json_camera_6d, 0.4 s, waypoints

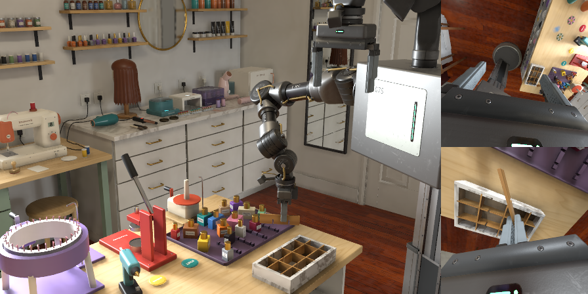R 224 250 1689, 1 96 28, 15 -28 95, 3. L 254 -132 993, 1 96 28, -74 -18 65, 110. Base. Camera 881, -1 -96 -28
{"right": {"position": [0.224, 0.250, 1.689], "rotation": [-0.989, -0.037, 0.142, 0.147, -0.282, 0.948], "gripper": 0.003}, "left": {"position": [0.254, -0.132, 0.993], "rotation": [-0.678, 0.213, -0.704, -0.735, -0.184, 0.652], "gripper": 0.110}, "base": [0.000, 0.000, 0.000]}

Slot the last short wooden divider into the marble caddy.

{"right": {"position": [0.241, 0.300, 1.605], "rotation": [-0.829, -0.155, 0.538, 0.559, -0.238, 0.794], "gripper": 0.000}, "left": {"position": [0.254, -0.131, 0.992], "rotation": [-0.678, 0.214, -0.703, -0.735, -0.185, 0.652], "gripper": 0.110}, "base": [0.000, 0.000, 0.000]}
